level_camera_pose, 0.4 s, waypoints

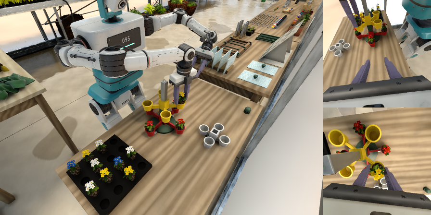R 102 560 645, 1 100 0, 82 -1 58, 53. L 205 574 916, -45 71 -55, -77 0 64, 54. Base. Camera 749, 0 69 72, 100 0 0
R525640411501600500582499558053 L551644479455571445423500564054 B500500500

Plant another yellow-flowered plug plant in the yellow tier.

R524624409501600500585499552053
